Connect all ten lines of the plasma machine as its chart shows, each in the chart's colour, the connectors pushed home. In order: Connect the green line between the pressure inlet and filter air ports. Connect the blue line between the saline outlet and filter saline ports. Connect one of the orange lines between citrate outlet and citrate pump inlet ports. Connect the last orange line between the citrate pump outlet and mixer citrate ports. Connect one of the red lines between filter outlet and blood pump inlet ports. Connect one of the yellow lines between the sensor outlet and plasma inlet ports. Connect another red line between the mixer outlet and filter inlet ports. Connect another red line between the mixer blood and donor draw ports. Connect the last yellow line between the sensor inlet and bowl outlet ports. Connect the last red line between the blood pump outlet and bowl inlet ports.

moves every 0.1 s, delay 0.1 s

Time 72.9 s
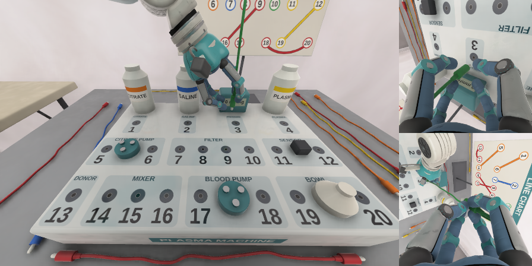C540 R506451308499579562570456556003t500498623i513500623m500514622r494500627e576395260 L517533320558582501442542430034t500523623i524500623m500476623r477500623e419476297 E500541

Ri480502488m498481489 L495495499i504500500
Ri480502488m498481489 L489489499
Ri480502488m498481489 L483481497500500502500m500498500
Ri480502488m498481489 L481473495500500505500
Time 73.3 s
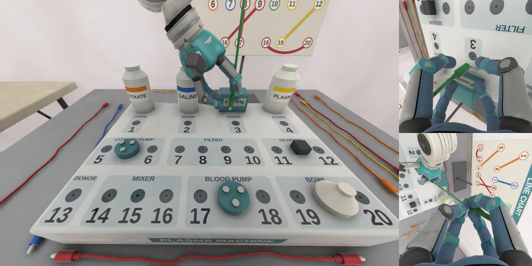C540 R506451308499579562570456556003t500498623i513500623m500514622r494500627e576395260 L515531320558582501442542430041t500527623i527500623m500473623r473500623e416475297 E500541

Ri480502488m498481489 L483467492499500508500
Ri480502488m498481489 L487465490499500510500
Ri480502488m498481489 L492472491499499509500
Ri480502488m498481489 L495482494499499506500
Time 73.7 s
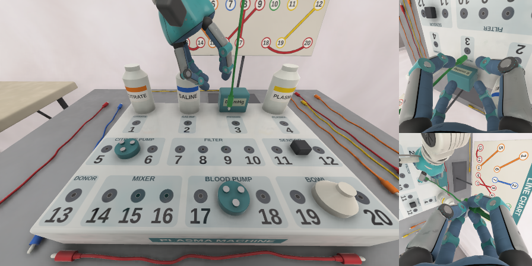C540 R506451308499579562570456556003t500498623i513500623m500514622r494500627e576395260 L507518317549587501438535430042t500528623i528500623m500472623r472500623e412463296 E500541

Ri480502488m498481489 L497491497499500503500
Ri480502488m498481489
Ri480502488m498481489
Ri480502488m498481489
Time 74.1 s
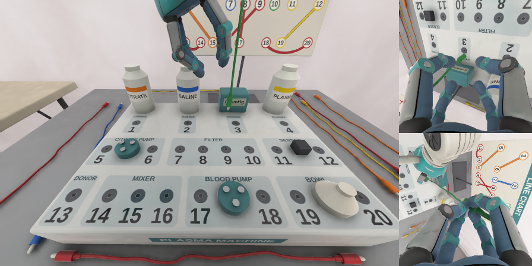C540 R506451308499579562570456556003t500498623i513500623m500514622r494500627e576395260 L505514315544590500437531429042t500528623i528500623m500472623r472500623e413459296 E500541

Ri480502488m498481489 L501500499
Ri480502488m498481489 L503506501501500498500
Ri480502488m498481489 L505513504501500495500
Ri480502488m498481489 L507522507501501492500
Ri480502488m498481489 L510529508501501490500t500496500i496500500m500504500r504500500
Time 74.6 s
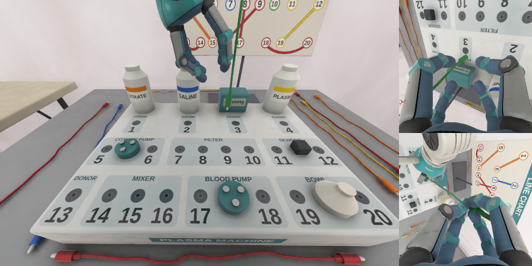C540 R506451308499579562570456556003t500498623i513500623m500514622r494500627e576395260 L507517316547588501438533429042t500528623i528500623m500472623r472500623e413462296 E500541

Ri480502488m498481489 L512528507501500491500t500494498i491500497m500509497r509500497
Ri480502488m498481489 L513523505501500494500t500480491i472500486m500528486r528500486
Ri480502488m498481489 L514517503501500497500t500495498i491500497m500508497r508500497
Ri480502488m498481489 L515512500t500485493i479500488m500521489r521500489
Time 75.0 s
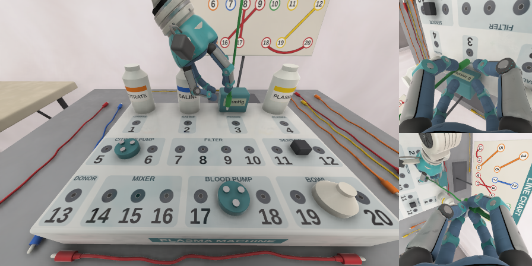C540 R506451308499579562570456556003t500498623i513500623m500514622r494500627e576395260 L512529320557582501442542430023t500519620i517500620m500483620r483500619e414474296 E500541

Ri480502488m498482489 L512506500t500509505i514500507m500486507r486500507
Ri480502488m498482489 L507503499m500486507r486500507
Ri480502488m498482489 L503501499
Ri480502488m498481489 Lt500505502
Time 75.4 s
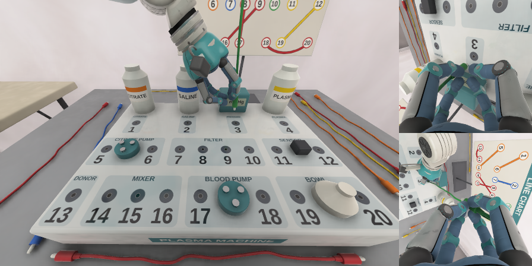C540 R506451308499579562570456556003t500498623i513500623m500514622r494500627e576395260 L517533320558582502442542430021t500518621i516500620m500484620r484500620e418477297 E500541

Ri480502488m498481489
Ri480502488m498482489 Lt500496500i496500500m500504500r504500500
Ri480502488m498482489 Lt500495500i491500500r508500500
Ri480502488m498482489 Lt500495500i496500500m500505500r504500500
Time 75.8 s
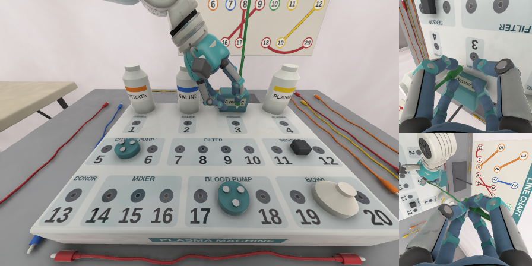C540 R506451308499579562570456556003t500498623i513500623m500514622r494500627e576395260 L517533320558582502442542430031t500522623i522500623m500478623r478500623e419477297 E500541

Ri480502488m498482489 Lt500496500i495500500m500505500r505500500
Ri480502488m498482489 Lt500495500i496500500m500505500r504500500
Ri480502488m498482489 Lt500499500i499500500m500501500r501500500
Ri480502488m498482489 Lt500488494i483500491m500517491r517500491
